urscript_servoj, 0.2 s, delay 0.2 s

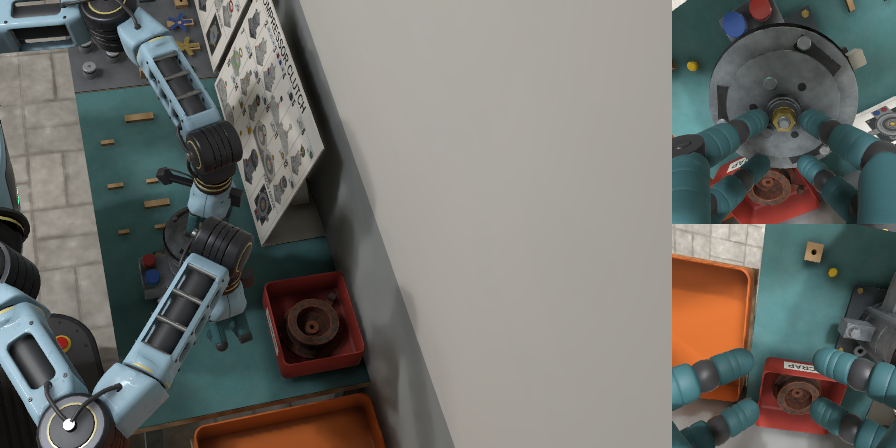R joints 115 82 -101 126 -79 99 130, 369 -315 237, 0 0 -100, -9 100 0, 32, tips 19 -24 109, 19 24 109, -19 24 110, -19 -24 109. L joints 101 -7 -95 73 -78 87 135, 417 -123 202, 0 0 -100, 57 82 0, 20, tips 19 18 131, 19 -18 131, -19 -18 131, -19 18 131. Torso joints 695. Base. Camera 135 -960 1553, 30 48 -82, 93 -35 13
servoj([1.9995, 1.4253, -1.7600, 2.1927, -1.3828, 1.7263, 2.2603]) # right
rq_move(181) # right
set_thumb([0.019, -0.024, 0.109]) # right
set_index([0.019, 0.024, 0.109]) # right
set_middle([-0.019, 0.024, 0.110]) # right
set_ring([-0.019, -0.024, 0.109]) # right
servoj([1.7588, -0.1278, -1.6504, 1.2772, -1.3608, 1.5271, 2.3587]) # left
rq_move(208) # left
set_thumb([0.019, 0.018, 0.131]) # left
set_index([0.019, -0.018, 0.131]) # left
set_middle([-0.019, -0.018, 0.131]) # left
set_ring([-0.019, 0.018, 0.131]) # left
set_torso([0.695])
set_base([0.000, 0.000, 0.0000])

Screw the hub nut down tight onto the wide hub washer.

servoj([1.9995, 1.4262, -1.7600, 2.1926, -1.3828, 1.7263, 2.2595]) # right
set_thumb([0.019, -0.025, 0.109]) # right
set_ring([-0.019, -0.024, 0.108]) # right
servoj([1.7756, -0.1029, -1.6718, 1.3005, -1.3417, 1.5084, 2.7676]) # left
set_index([0.019, -0.019, 0.131]) # left
set_base([0.000, 0.000, 0.0001])
